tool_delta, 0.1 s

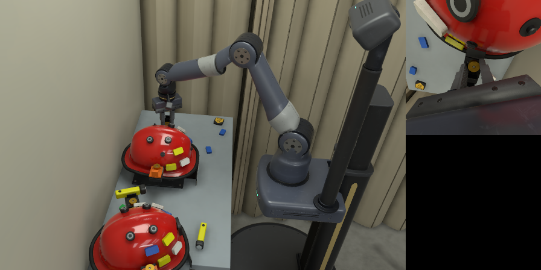R -99 974 1337, 0 100 0, -90 0 -45, 28. Base. Camera 1125, 3 61 79, 100 -5 0

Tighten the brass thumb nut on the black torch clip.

R500500500500500450500 B500500500
